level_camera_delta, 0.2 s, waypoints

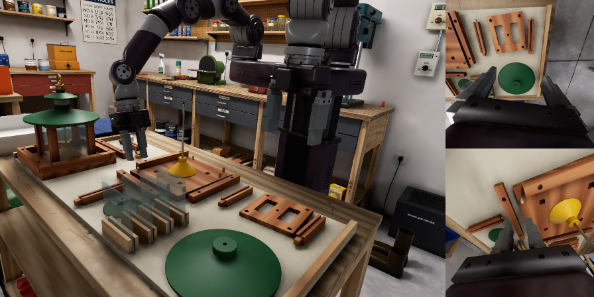R -223 279 754, 20 96 -18, 76 -4 65, 30. L 141 128 531, 0 100 0, 59 0 -81, 94. Base. Camera 1175, 2 31 95, 100 -7 0

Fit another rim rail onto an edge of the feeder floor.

R502516473495489500500 L500500500500500500500 B500500500
